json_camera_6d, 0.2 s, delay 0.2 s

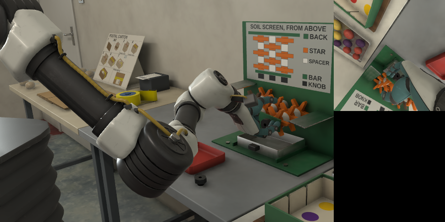R 275 5 993, 82 -23 52, 8 95 29, 47, tips 15 16 124, 24 77 125, 8 79 125, -10 40 66, -22 39 59. Base. Camera 480, -8 -95 -30
{"arm": {"position": [0.275, 0.005, 0.993], "rotation": [0.565, 0.193, -0.802, 0.085, 0.954, 0.289], "gripper": 0.047, "thumb": [0.015, 0.016, 0.124], "index": [0.024, 0.077, 0.125], "middle": [0.008, 0.079, 0.125], "ring": [-0.010, 0.040, 0.066], "little": [-0.022, 0.039, 0.059]}, "base": [0.000, 0.000, 0.000]}

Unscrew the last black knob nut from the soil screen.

{"arm": {"position": [0.248, -0.009, 1.027], "rotation": [0.567, 0.200, -0.799, 0.082, 0.952, 0.296], "gripper": 0.043, "thumb": [0.015, 0.016, 0.124], "index": [0.024, 0.077, 0.125], "middle": [0.006, 0.072, 0.124], "ring": [-0.010, 0.040, 0.066], "little": [-0.021, 0.039, 0.059]}, "base": [0.000, 0.000, 0.001]}
